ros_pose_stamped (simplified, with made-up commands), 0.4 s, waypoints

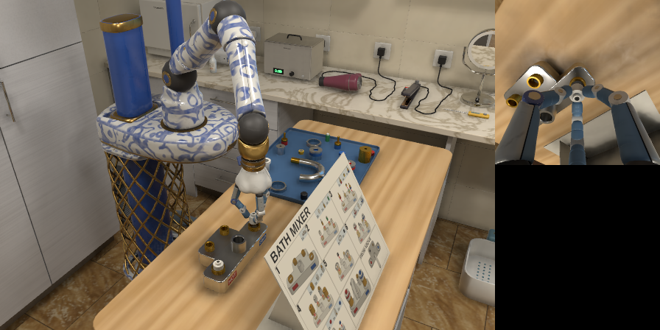R 487 -272 87, -1 1 -100, 93 36 0, 19, tips 0 -18 146, 14 9 146, -15 8 146. Base. Camera 959 -1096 810, -44 74 -52, 86 50 -2
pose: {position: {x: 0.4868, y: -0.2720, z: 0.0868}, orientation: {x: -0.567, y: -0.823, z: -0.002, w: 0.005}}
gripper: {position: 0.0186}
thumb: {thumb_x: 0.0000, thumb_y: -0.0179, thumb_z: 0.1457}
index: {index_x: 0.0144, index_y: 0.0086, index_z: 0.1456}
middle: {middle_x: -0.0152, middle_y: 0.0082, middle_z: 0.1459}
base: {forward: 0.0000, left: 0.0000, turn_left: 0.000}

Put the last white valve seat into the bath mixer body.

pose: {position: {x: 0.4873, y: -0.2719, z: 0.0785}, orientation: {x: -0.567, y: -0.823, z: -0.002, w: 0.005}}
gripper: {position: 0.0037}
thumb: {thumb_x: 0.0000, thumb_y: -0.0062, thumb_z: 0.1404}
index: {index_x: 0.0014, index_y: 0.0006, index_z: 0.1386}
middle: {middle_x: -0.0007, middle_y: -0.0007, middle_z: 0.1379}
base: {forward: 0.0001, left: 0.0001, turn_left: 0.000}
